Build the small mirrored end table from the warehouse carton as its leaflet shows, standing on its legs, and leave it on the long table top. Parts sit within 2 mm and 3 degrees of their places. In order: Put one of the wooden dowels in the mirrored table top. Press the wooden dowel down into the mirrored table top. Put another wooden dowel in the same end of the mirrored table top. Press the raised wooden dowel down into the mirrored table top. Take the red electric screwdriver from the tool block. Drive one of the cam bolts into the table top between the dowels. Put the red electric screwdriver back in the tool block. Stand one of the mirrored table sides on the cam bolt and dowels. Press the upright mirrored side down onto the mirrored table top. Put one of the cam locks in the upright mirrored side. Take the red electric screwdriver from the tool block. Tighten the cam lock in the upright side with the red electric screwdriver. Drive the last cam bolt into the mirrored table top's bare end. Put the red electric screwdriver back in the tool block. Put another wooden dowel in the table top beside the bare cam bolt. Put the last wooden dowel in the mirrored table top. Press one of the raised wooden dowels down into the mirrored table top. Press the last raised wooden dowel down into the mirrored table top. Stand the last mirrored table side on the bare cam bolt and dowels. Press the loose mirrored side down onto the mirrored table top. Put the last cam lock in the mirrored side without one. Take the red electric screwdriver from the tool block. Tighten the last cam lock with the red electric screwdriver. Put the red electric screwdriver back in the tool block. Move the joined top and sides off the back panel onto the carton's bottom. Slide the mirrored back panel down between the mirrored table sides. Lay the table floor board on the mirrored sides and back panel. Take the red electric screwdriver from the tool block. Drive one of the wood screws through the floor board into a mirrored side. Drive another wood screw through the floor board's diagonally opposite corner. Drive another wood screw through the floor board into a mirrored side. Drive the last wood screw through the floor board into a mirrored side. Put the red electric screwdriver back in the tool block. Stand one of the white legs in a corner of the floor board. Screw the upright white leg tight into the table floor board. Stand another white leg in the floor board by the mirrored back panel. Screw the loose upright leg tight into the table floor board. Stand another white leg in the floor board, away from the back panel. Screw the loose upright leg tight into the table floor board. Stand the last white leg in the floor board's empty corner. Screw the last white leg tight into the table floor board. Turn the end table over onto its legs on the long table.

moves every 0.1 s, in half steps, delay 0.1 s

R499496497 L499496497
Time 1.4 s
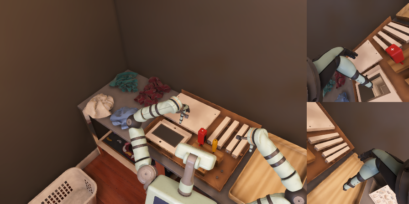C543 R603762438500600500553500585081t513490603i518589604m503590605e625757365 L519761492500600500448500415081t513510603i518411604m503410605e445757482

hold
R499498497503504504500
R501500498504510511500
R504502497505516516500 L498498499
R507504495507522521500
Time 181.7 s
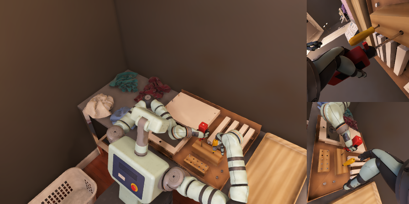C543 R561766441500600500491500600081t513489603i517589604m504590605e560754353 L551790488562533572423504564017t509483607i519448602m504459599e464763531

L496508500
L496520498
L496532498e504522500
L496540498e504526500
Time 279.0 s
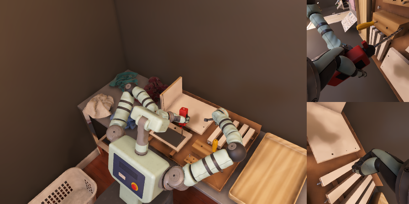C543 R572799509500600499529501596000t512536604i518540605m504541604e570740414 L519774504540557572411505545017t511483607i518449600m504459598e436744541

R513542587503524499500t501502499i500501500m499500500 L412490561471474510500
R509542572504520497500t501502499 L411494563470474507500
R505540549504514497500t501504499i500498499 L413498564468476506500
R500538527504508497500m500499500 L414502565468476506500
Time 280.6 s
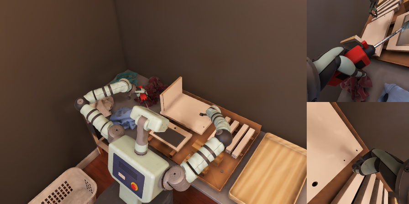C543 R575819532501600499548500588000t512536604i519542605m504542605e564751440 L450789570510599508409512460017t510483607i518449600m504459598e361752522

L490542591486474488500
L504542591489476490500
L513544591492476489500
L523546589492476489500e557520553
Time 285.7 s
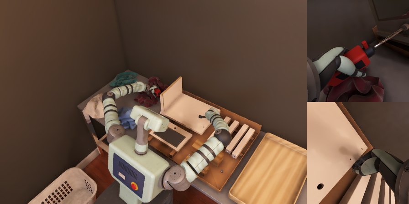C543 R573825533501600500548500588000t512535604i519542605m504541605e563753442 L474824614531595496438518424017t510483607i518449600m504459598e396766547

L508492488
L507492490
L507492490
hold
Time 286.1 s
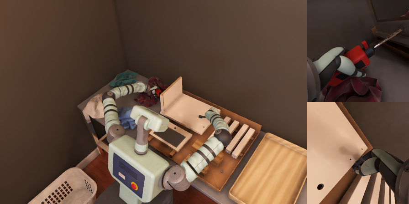C543 R573825533501600500548500588000t512535604i519542605m504541605e563753442 L475824613531595496438518424017t510483607i518449600m504459598e396766547

R500498496501500503500
L504494493500500500500
R497496496500500500500
hold
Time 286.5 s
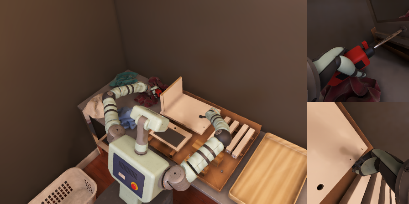C543 R573825533500600500548500587000t512535604i519542605m504541605e563753442 L476824613532595496438518424017t509483607i518449600m504459598e396766547

hold
L504492491
L508492488
L511494487
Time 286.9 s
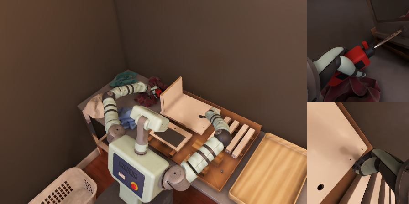C543 R573825533500600500549500587000t512535604i519542605m504541605e563753442 L476824613532595496438517424017t509483607i518449600m504459598e396766547

R497498496i500499500 L511494487
L511494487
hold
L510492489
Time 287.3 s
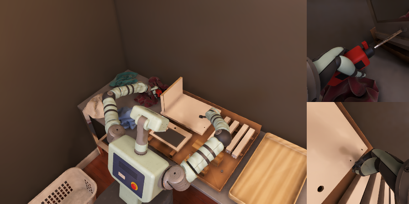C543 R574825533500600500549500587000t512535604i518541605m504541605e564753442 L477824612532595496438517423017t509483607i518449600m504459598e397765547

L512492488
Rt500503499
Ri500501500
L512494488
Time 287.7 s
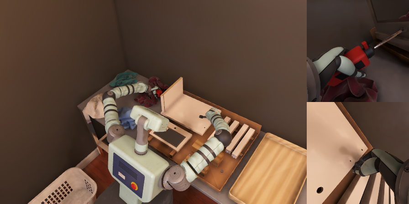C543 R574825532500600500549500587000t511534604i518540605m504541605e564753442 L477824612532595495438517423017t508483607i518449600m504459598e397765547

hold
hold
Rt501503498i501502500 L512494490504502500500
L512494488
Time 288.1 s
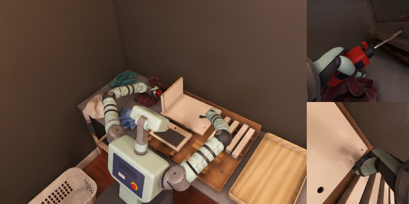C543 R574825532500600500549500587000t511534604i518539604m504541605e564753442 L477824611532595495438516423017t508483607i518449600m504459598e397765548

Ri502503501
hold
hold
Rt500503499 L514492489
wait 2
L512494490
hold
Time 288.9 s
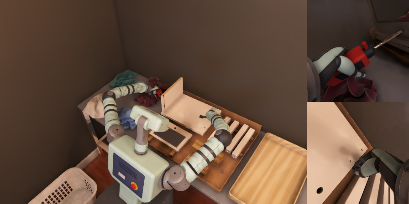C543 R574825532500600500549500587000t511533603i518538604m504541605e564753442 L477824611532595494438516423017t508483607i518449600m504459598e397765547

Ri501504502 L512494488
hold
hold
hold
Rt500503499i502505501
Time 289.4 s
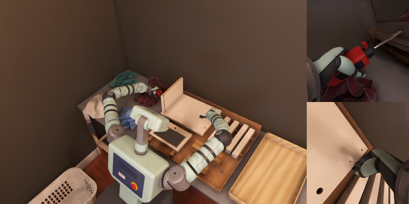C543 R575825532500600500549500587000t510533603i518538604m504541605e564753442 L478824611532595494438516423017t508483607i518449600m504459598e397765547

hold
hold
Rt500503499
hold
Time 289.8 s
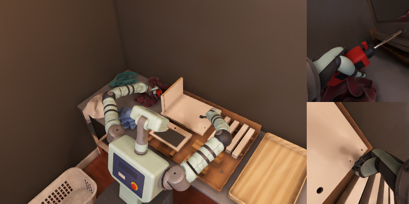C543 R575825532500600500549500587000t510533603i518538603m504541605e564753442 L477824611532595495438516423017t508483607i518449600m504459598e397765547

L514494489
hold
hold
Rt500502499 L514494489
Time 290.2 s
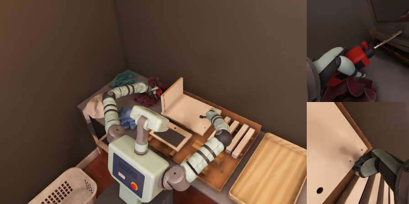C543 R575825532500600500549500587000t510533603i518537603m504541605e564753441 L478824611532595494438516423017t508483607i518449600m504459598e397765547

hold
L515494487
hold
L514494489
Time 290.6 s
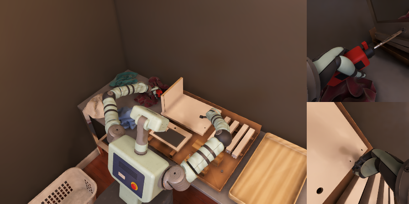C543 R575825532500600500549500587000t510532603i518537603m504541605e564753441 L478824611532595494438516423017t508483607i518449600m504459598e397765547

hold
hold
hold
hold
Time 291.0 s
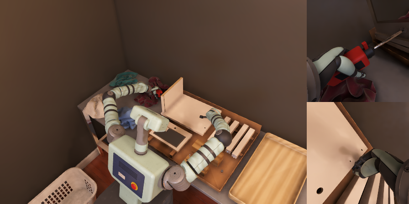C543 R575825532500600500549500587000t510532603i518537603m504541605e564753441 L478824611532595494438516423017t508483607i518449600m504459598e397765547

hold
hold
Ri502507503
hold
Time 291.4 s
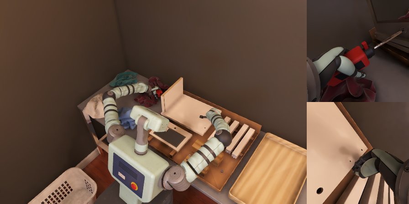C543 R575825532500600500549500587000t510532603i518537603m504541605e564753441 L478824611532595494438516423017t508483607i518449600m504459598e397765547

hold
hold
hold
hold
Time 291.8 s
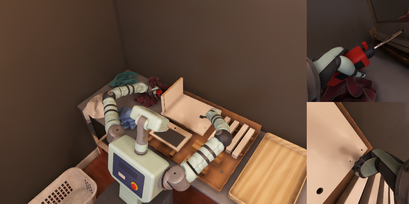C543 R575825532500600500549500587000t510532603i518537603m504541605e564753441 L478824611532595494438516423017t508483607i518449600m504459598e397765547

hold
hold
hold
hold
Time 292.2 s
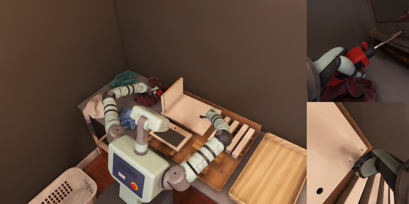C543 R575825532500600500549500587000t510532603i518537603m504541605e564753441 L478824611532595494438516423017t508483607i518449600m504459598e397765547

hold
hold
L508494493
L503492499
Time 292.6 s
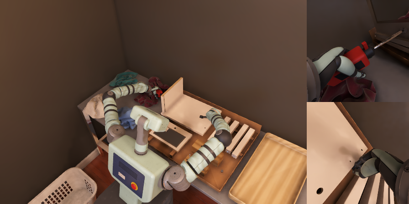C543 R575825532500600500549500587000t510532603i518537603m504541605e564753441 L478824611532595494438516423017t508483607i518449600m504459598e397765547

L492492507
L482492513
L477490515
Ri501503501 L480490513
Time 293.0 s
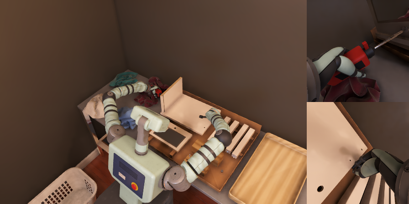C543 R574825532500600500549500587000t510533603i519540604m504541605e564753442 L476823613532595496437517424017t509483607i518449600m504459598e396766547

L488494505
L496494500
hold
hold
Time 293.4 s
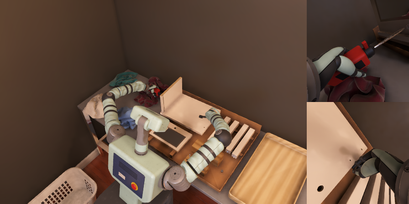C543 R574825533500600500549500587000t510533603i519540604m504541605e563753442 L473823615532595496437518424017t509483607i518449600m504459598e395767547

Rt499502500
Ri501502501
hold
Rt500503499
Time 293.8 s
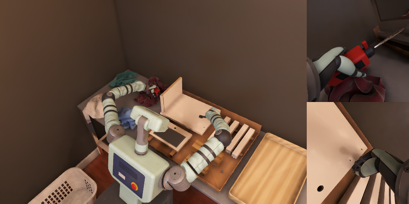C543 R574825533500600500549500587000t510533603i519540605m504541605e563753442 L473823615532595496437518424017t509483607i518449600m504459598e395767547

Ri500502500
hold
R497500496t499502499i500502500 L499490497
R501498494i500502501 L499482497
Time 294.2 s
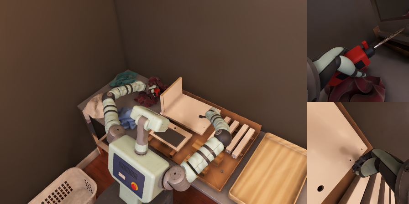C543 R573825533500600500549500587000t510534603i519540604m504541605e563753442 L473823615532595496437518424017t509483607i518449600m504459598e395767547

R506492492 L498468499
R509482491 L496450500
R507468486i500499500 L487430505
R504454482 L477414511
